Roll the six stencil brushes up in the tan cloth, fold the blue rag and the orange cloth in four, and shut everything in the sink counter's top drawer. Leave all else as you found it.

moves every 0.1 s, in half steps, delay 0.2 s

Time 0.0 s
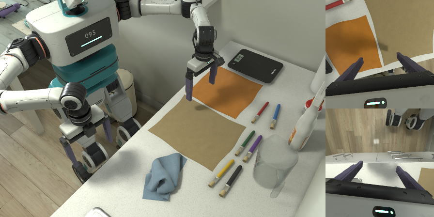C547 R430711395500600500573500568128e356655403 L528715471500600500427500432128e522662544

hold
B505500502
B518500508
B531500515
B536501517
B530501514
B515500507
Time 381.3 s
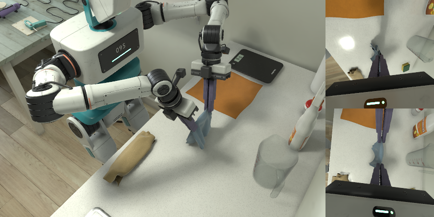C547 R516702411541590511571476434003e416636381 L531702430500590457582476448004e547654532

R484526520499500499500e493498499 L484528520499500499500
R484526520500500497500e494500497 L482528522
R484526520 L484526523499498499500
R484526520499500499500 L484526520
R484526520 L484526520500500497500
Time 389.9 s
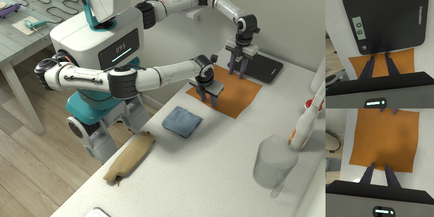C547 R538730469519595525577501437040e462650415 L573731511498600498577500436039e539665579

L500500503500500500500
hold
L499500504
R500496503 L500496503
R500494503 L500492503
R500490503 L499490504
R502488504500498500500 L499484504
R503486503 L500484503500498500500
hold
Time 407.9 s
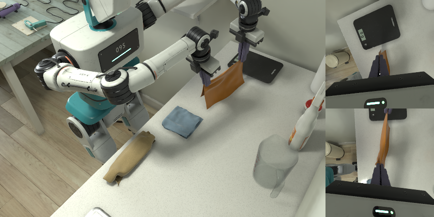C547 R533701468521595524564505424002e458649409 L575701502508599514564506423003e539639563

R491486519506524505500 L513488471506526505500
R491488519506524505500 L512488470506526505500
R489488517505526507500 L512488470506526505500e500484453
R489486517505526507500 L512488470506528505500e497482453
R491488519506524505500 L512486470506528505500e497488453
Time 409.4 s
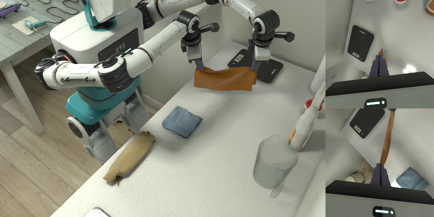C547 R528694484525593528497529404002e458641413 L581694478511595530492531405003e539635525

R504504523510524501500 L496504472511526500500
R508504521511524500500 L495504473510526498500
R509504522511524500500 L492504476508526497500
R511504524510526498500 L491504478510526495500
R511504524511526497500 L488504478511526497500
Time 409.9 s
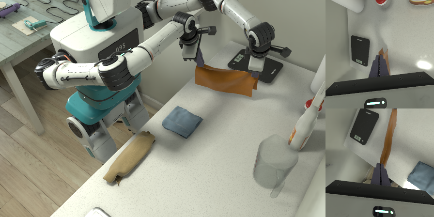C547 R530695490531590530475539411002e458640414 L580695470519591536469540414003e537636515

R511504521511524497500 L488504478511526497500
R512504519510522498500 L491504478508524497500
R509504517507518498500 L492504485507518498500
R505502513506512497500 L494502489504512498500
L497502494501506499500
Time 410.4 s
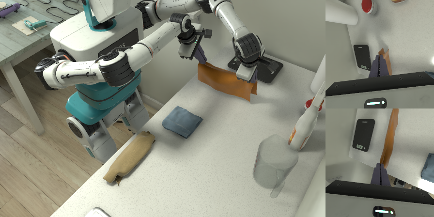C547 R533696496540587530456547423002e458638416 L577696464531587538451549428003e534635511

hold
L500500500
hold
hold
hold
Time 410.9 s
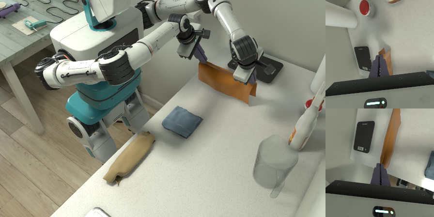C547 R533696497542586530454549426002e458638417 L576697463533586538449550430003e534635510

hold
hold
hold
hold
R496508496 L497506494
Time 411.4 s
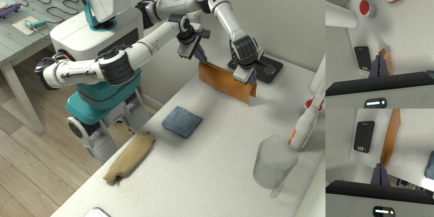C547 R533696497542586530454549426002e458638417 L576696463533586538449550430003e534635510

R491516489 L493514490
R488522483 L488524483
R484526479 L484530479
R482530478 L482530478e492506476
R484530477 L482530478e492508476
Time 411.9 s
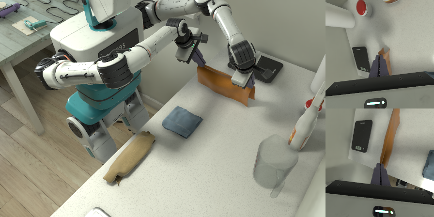C547 R531700494542585530454549426002e457639414 L574700461533586538449550430003e534636508

R482530478500502503500 L485530478
R484532479e489502482 L485532478
R484532479 L484530479
R482530478 L484530479
R482530478 L485530478
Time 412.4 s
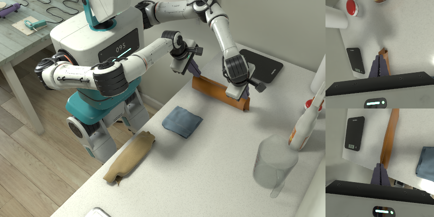C547 R526709488542586530453549426002e454640408 L570709455533586538449550430003e532640502

R484530479 L485532478
R484530479 L484532479
R482532478499500501500 L484530479
R484532477 L484530477499502501500
R482530478 L484532477
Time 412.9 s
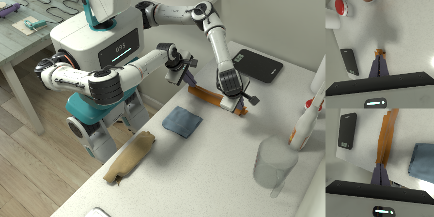C547 R522717482542586530453548426002e451643402 L565718449533586538449550430003e530645496

R482530478499500501500 L484530479499500501500
R482528478 L482530478
R481528477497500503500 L482528475497500500500
R482526475 L482526475496500502500
R484520479 L485520481
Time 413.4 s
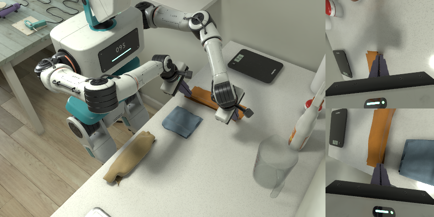C547 R517726476541587529453547426002e448646397 L560726442532587537448549430003e528651490

R488514486499500501500 L488514483
R493508493 L494508492
L499502499
hold
hold
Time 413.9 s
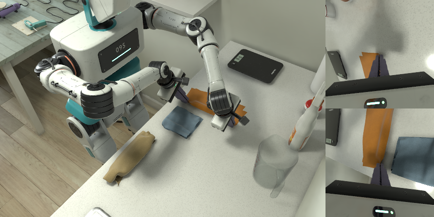C547 R513730472540587528453546425002e446648394 L557730438532588536448548429003e525655486

hold
hold
hold
L501498499
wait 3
L499500499499500501505
L498498496499500501514
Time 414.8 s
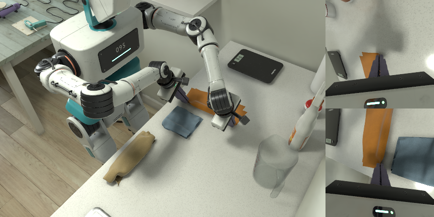C547 R513730472540587528452546425002e446648394 L557730438531588536448548429003e525654487

L497496494497500503500
L494496495497500503510
L495492493494500503500
L494486492493502504500
L495478493490502507500
